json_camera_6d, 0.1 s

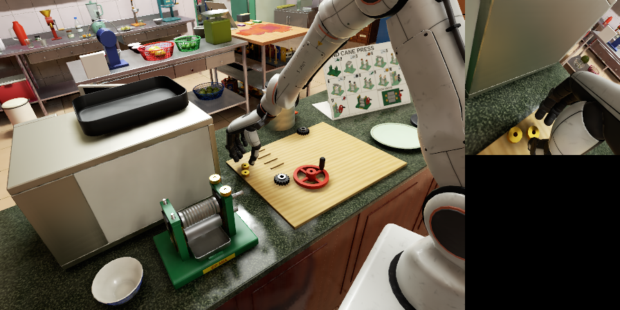R 42 12 985, 9 83 56, -83 -25 50, 35, tips 21 38 177, 30 95 178, 5 95 178, -18 96 173, -39 98 155. Base. Camera 626, -9 -82 -56
{"arm": {"position": [0.042, 0.012, 0.985], "rotation": [-0.554, 0.504, -0.662, -0.828, -0.250, 0.502], "gripper": 0.035, "thumb": [0.021, 0.038, 0.177], "index": [0.030, 0.095, 0.178], "middle": [0.005, 0.095, 0.178], "ring": [-0.018, 0.096, 0.173], "little": [-0.039, 0.098, 0.155]}, "base": [0.000, 0.000, 0.000]}

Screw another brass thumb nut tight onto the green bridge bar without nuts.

{"arm": {"position": [0.041, 0.018, 0.989], "rotation": [-0.555, 0.504, -0.662, -0.828, -0.251, 0.502], "gripper": 0.035, "thumb": [0.021, 0.038, 0.176], "index": [0.030, 0.094, 0.178], "middle": [0.006, 0.095, 0.178], "ring": [-0.018, 0.096, 0.173], "little": [-0.039, 0.099, 0.155]}, "base": [0.000, 0.000, 0.001]}
